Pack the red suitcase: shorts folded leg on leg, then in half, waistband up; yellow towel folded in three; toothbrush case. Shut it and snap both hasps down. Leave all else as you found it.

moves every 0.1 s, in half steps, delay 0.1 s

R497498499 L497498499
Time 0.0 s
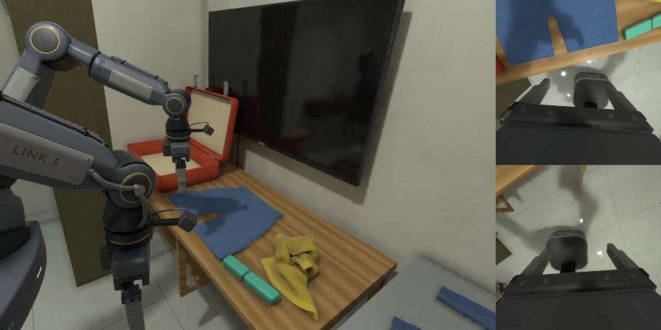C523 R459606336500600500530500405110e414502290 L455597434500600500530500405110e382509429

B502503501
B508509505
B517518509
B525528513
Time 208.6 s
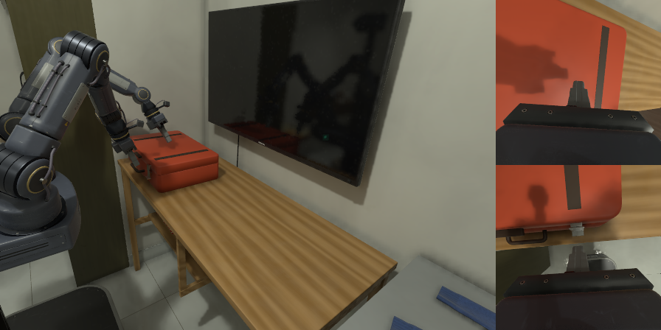C523 R391620511527594521561500421000e393512443 L414608554549587497557465425000e323516531

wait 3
R499498498
L500498496
R497500499
R499500498 L501498497
hold
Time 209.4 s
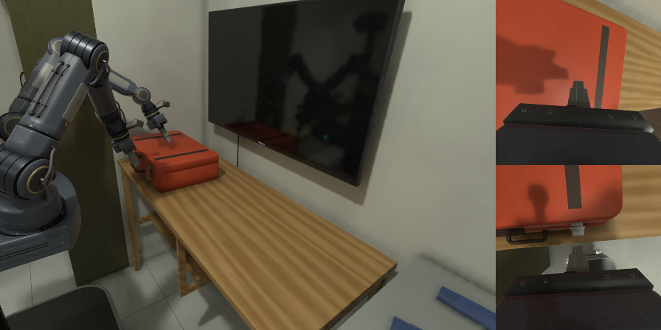C523 R391620511527594521561500421000e393512444 L414608554549587497557465426000e323516531

hold
L493496500503500501500
R499496498 L482494505504500502500
L467492511503500505500
R499496498 L452490518504500507500
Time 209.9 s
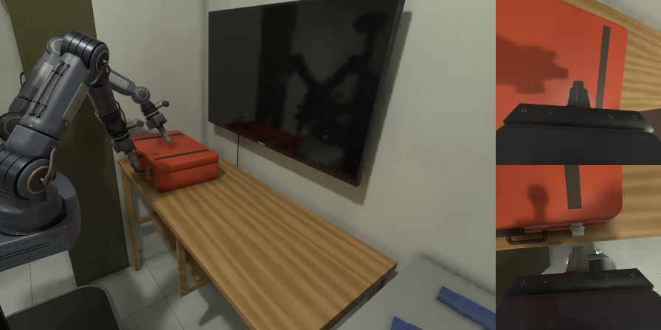C523 R391620511527594521561500421000e393512443 L412607555548588498557467425000e321515530

R502490499 L432488524506500510500
R503482501502496499500 L418488528507502512500
R506466506501494497500e514494484 L413492527507502512500
R509452511502492496500 L413496524509502514500
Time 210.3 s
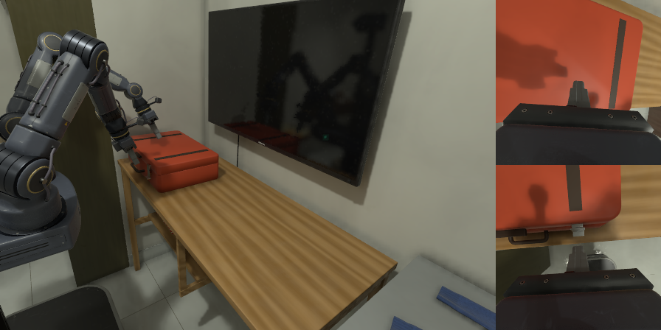C523 R391617511527594522562500422000e394511441 L396605561542591502559475423000e312510527

R516452521505486497500 L414496521509502514500
R519460533507480496500 L413498520510500512500
R517472553509478492500 L407504518510500512500
R513482570511476491500 L405508515507500512500
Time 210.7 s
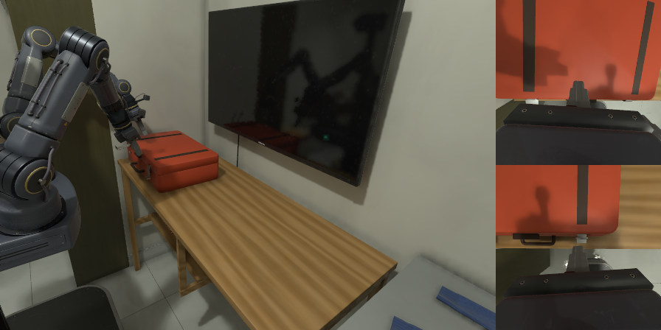C523 R395608518527592528571501430000e396510439 L377605566533594508560486421000e304506522

R510488583511474491500 L404516509506500513500
R510488593512474493500 L403524507507500512500
R505492594512474493500 L416532506507500512500
R501494592511476491500 L429538507506500510500
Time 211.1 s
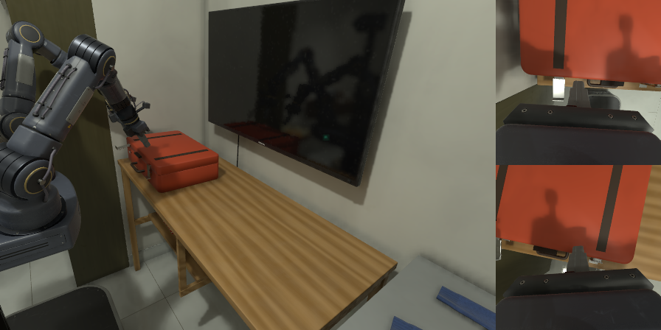C523 R397605537526588540583501444000e397517447 L357609569525596513561495421000e298504518

R496496588512476493500 L451542505504500507500
R491498586511478495500 L472542504
R490502585511478498500 L488532503501500502500
R486506587511478498500 L494522502
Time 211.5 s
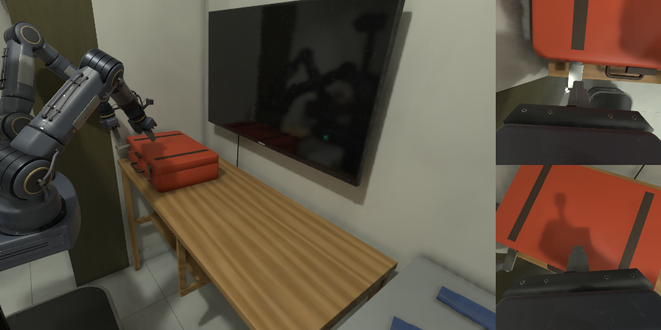C523 R396605556523583551591500459000e398527457 L348619571521596516561500421000e298506521

R484510583511478495500e502564548
R483512582511478495500
R489516576511480498500 L499498498
R490518570511482498500
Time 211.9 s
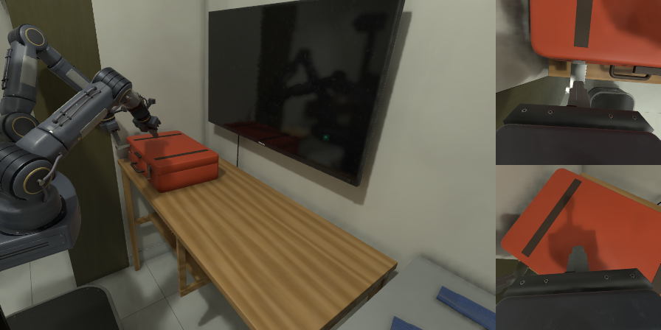C523 R393608575515579559597500475000e397541467 L347621571521596516561500421000e299506522

R495524555506488498500
R497526537
R501522523
R500516512
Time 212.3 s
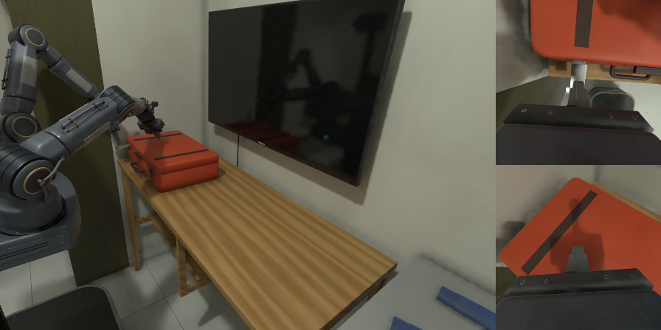C523 R392613586512577563598500482000e394553473 L347621571521596516561500421000e299506522

R499512503
R499510498
R501508497
R501510497 L501498497
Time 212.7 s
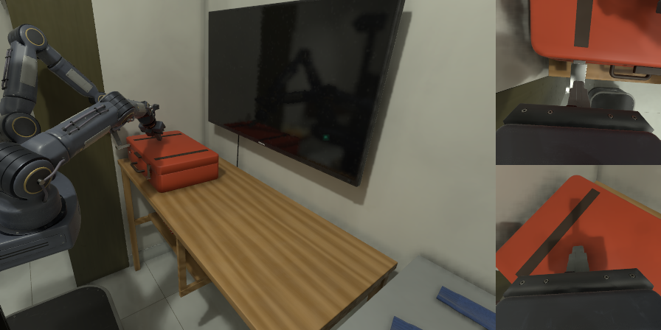C523 R392616588512577563598500482000e394554474 L347621571521596516561500421000e299506522

R501512497
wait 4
L500498500
hold
hold
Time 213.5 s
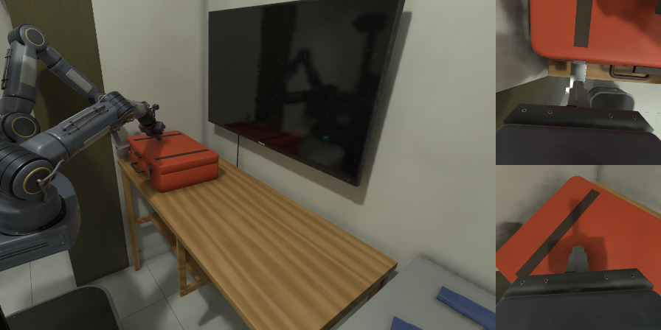C523 R392616588512576564598500482000e394554474 L347621571521596516561500421000e299507522

hold
L497510499
L497520502
L498524501
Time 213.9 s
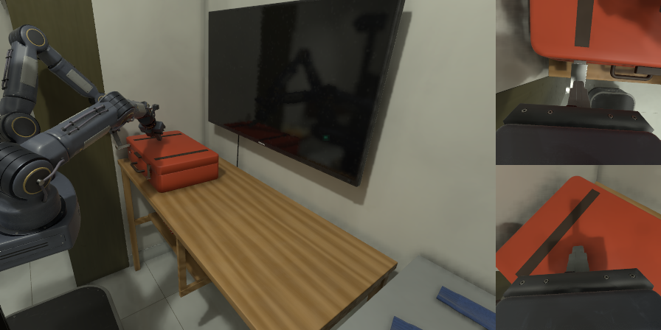C523 R392616588512576564598500482000e394554474 L347623572521597516561500421000e300508524

L500520500
L503518501
L506518501
L507518503
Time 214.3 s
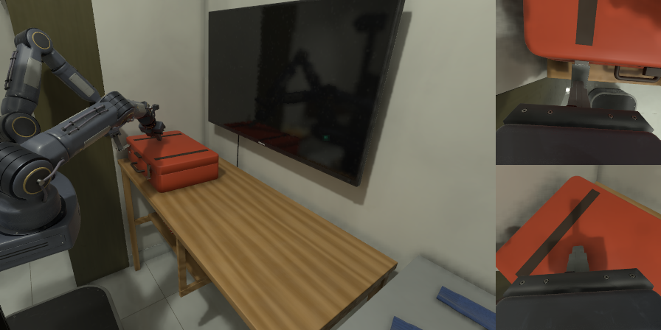C523 R392616588512576564598500482000e394554474 L347627572521596516561500421000e302510527

L507518503
L508518505
L510518505
L511516507
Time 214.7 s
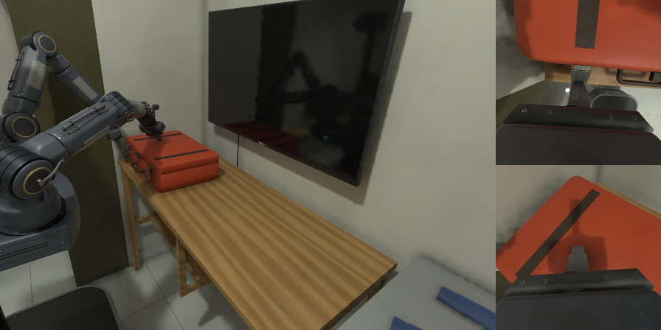C523 R392616588512576564598500482000e394554474 L349632573521597516561500421000e304512530

L513514509
L513510509
L511508507
L510506505
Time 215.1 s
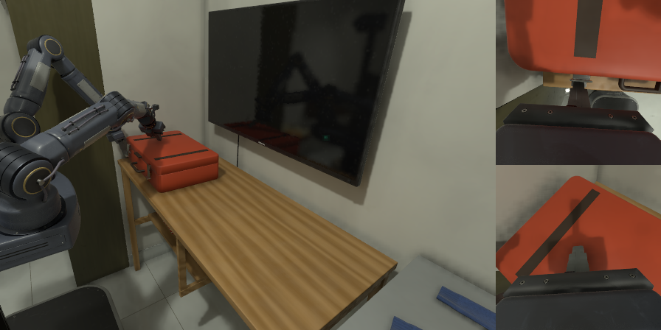C523 R392616588512576564598500482000e394554474 L352635575521597516561500421000e307515533

L508504505
L507502503
L509498504
hold
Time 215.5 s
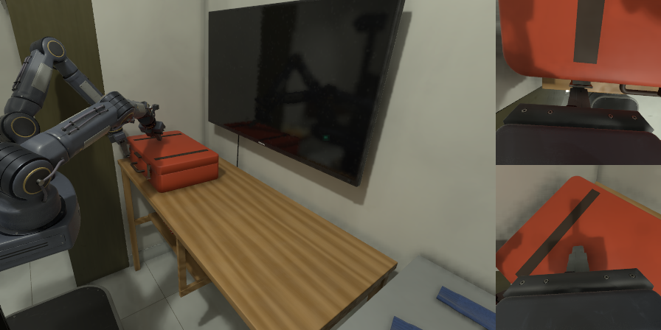C523 R392616588512576564598500482000e394554474 L352636576520597515561500421000e308516534

L510496505
hold
L509496506
hold
hold
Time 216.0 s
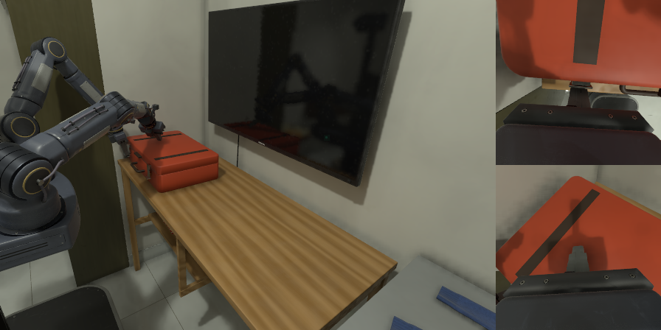C523 R392616588512576564598500482000e394554474 L352636576519597515561500421000e308516534

R499504498 L507494503
R500494496498500501507 L502494499
R500474488498502501500 L496492493
R501452476498506501510 L487488487
R503442446496510500500 L477478479
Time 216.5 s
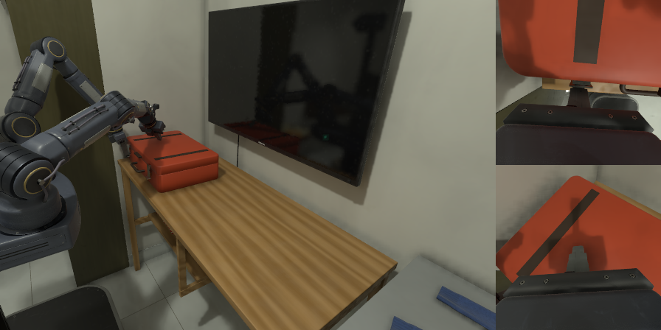C523 R393613587512577563598500481000e394550472 L352635576521597516561500421000e307514532

R509442416494512502513 L475468476
R516454402492516503500e528414440 L479460475
R521466402490520504510e522428441 L483458477500500500510
R523476402490522504500e516434443 L487458480
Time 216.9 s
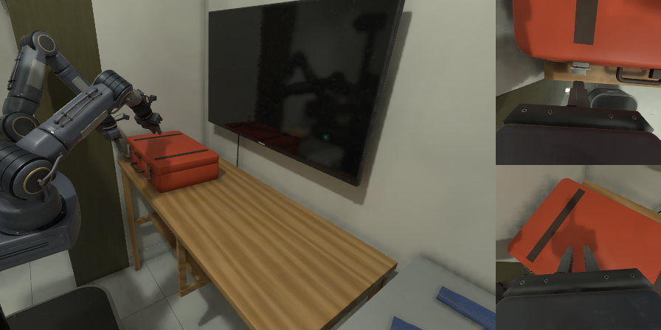C523 R395602570517580557596501470027e399531460 L347628571521596516561500421000e301509525

R524478400489522505510 L492458479500500500521
R528480395489522505500 L497458476
R530484391489522505510 L500458474500500500531
R530486391489522505500 L503458472
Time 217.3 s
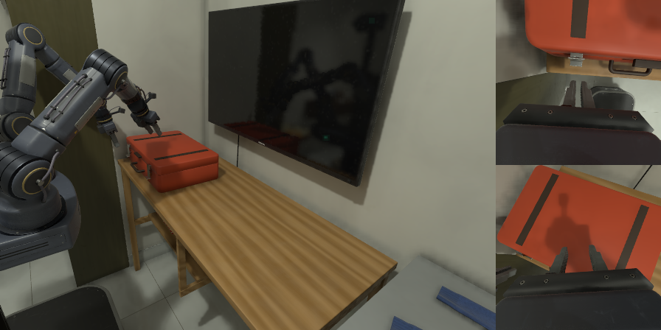C523 R401598548523584548590501456047e402518446 L346619567521596516561500421023e297504517

R528488395489520505509 L505460471502500499514
R527490397492520505500 L507460474
R527492397493520504508e511470431 L509460473501500497512
R527492397493520504500e508472431 L510460475
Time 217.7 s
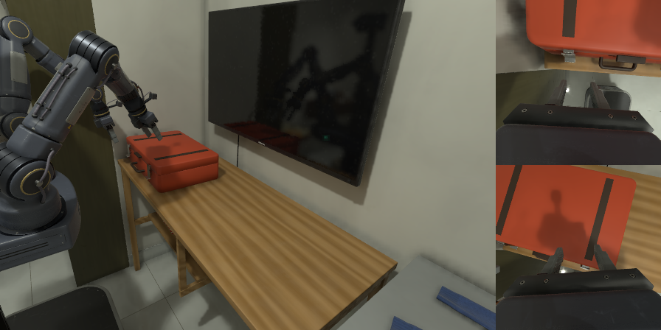C523 R407595526527588539582501442066e403509431 L347611561522596517561500421051e293501509

R528494399493518504508 L511460476502500499512
R528494399493518504500 L513460475502500499500
R527494397494520506508 L513462473502500499512
R528494399496520505500 L514462474
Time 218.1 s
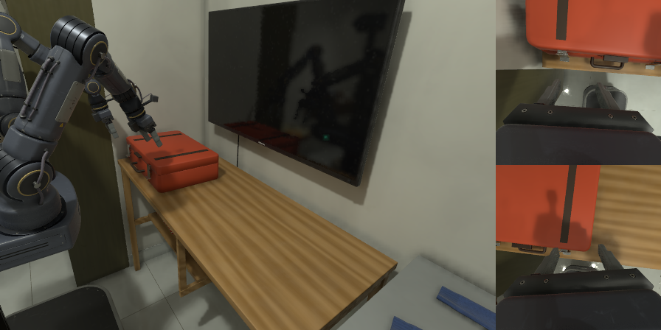C523 R413594504529590531573500431082e403503415 L349602556523596518561500421075e289499503

R528496402495518503505 L514464474501502497507
R524498414495516503500 L512468478501500497500
R518498432495512503500 L510476482
R513498456497508502500 L508484490502500499500
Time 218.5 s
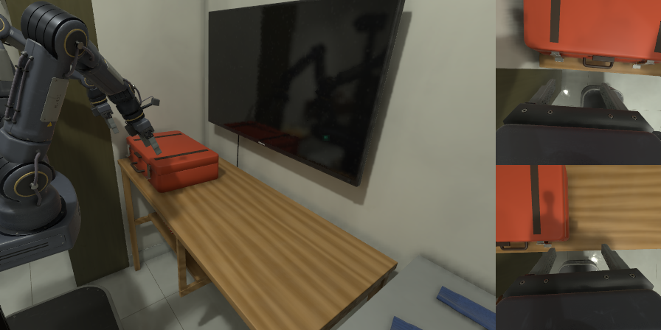C523 R418593485530592525563501423089e400500402 L352595551524595518561500421088e286498499

R507500474498506501500 L505490492
R501500487 L501494494
L501498497500500500503
R499498498
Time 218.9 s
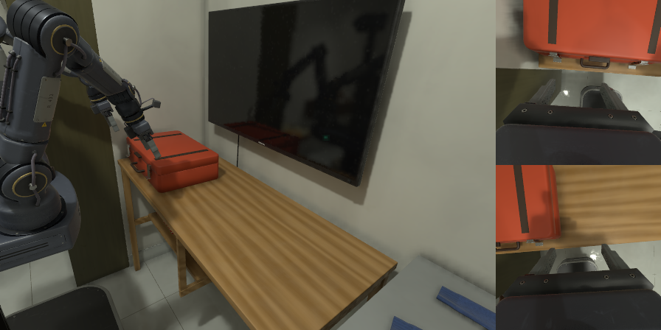C523 R420594480530593523561500421089e399500399 L353593550524595519561500421088e285498498

hold
hold
L498498497
hold
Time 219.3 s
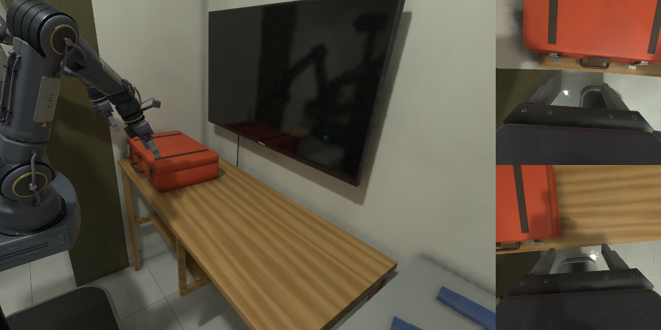C523 R420593480530593523561500421089e399500399 L354594550524595519561500421091e285498498

hold
hold
hold
hold
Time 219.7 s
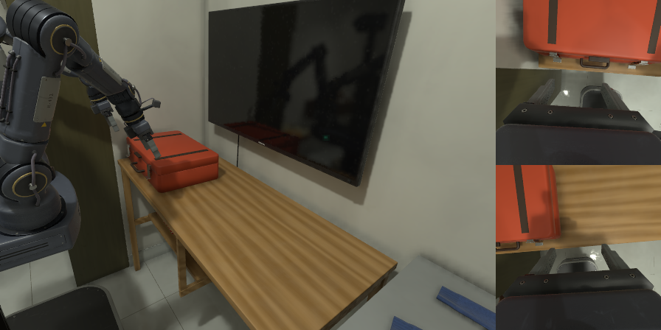C523 R420593480530593523561500421089e399500399 L354594550524595519561500421091e285498498

hold
hold
hold
hold
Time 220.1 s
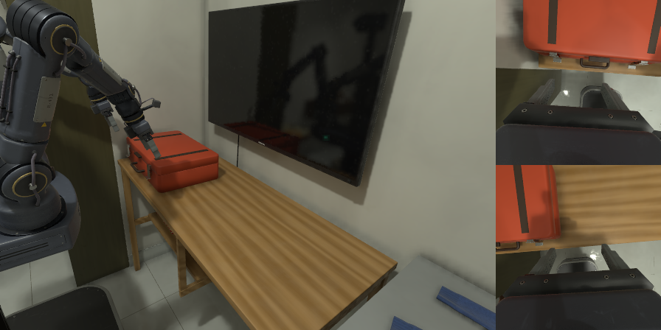C523 R420593480530593523561500421089e399500399 L354594550524595519561500421091e285498498

done
